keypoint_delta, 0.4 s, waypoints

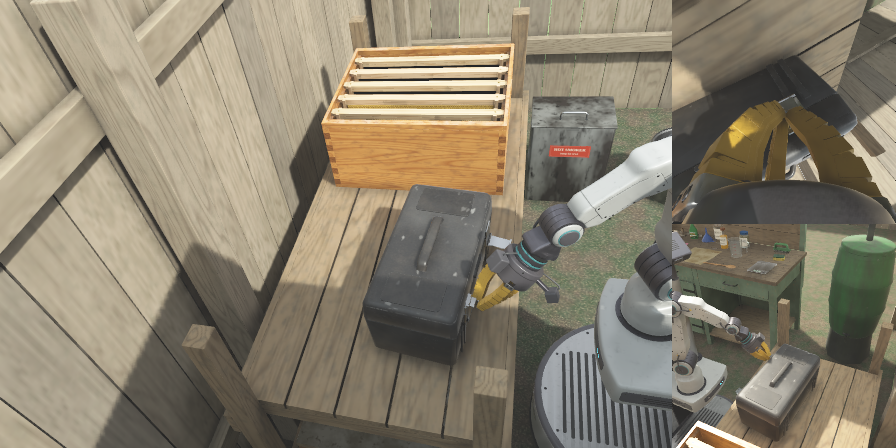R 144 972 686, -61 79 -9, -27 -31 -91, 1. Camera 1104, -12 70 70, 98 17 0

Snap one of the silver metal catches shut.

R499502501501501503498498495
